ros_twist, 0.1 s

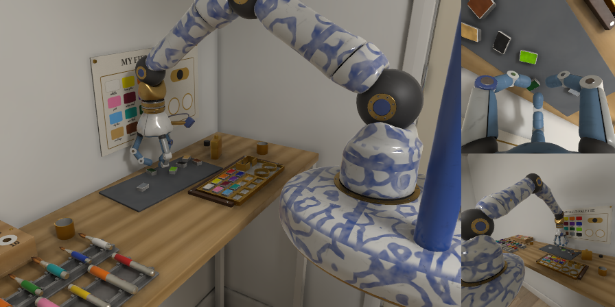R 618 10 38, -1 -1 -100, -14 99 0, 27, tips 0 -21 133, 19 11 133, -18 11 133. Base. Camera -77 761 474, 49 -79 -37, -85 -53 1

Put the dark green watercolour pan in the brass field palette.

twist: {linear: {x: 0.053, y: 0.007, z: -0.012}, angular: {x: -0.02, y: -0.02, z: 0.28}}
gripper: {position: 0.026}
thumb: {thumb_x: 0.000, thumb_y: 0.000, thumb_z: 0.000}
index: {index_x: 0.000, index_y: 0.000, index_z: 0.000}
middle: {middle_x: 0.000, middle_y: 0.000, middle_z: 0.000}
cmd_vel: {linear: {x: 0.000, y: 0.000}, angular: {z: 0.00}}
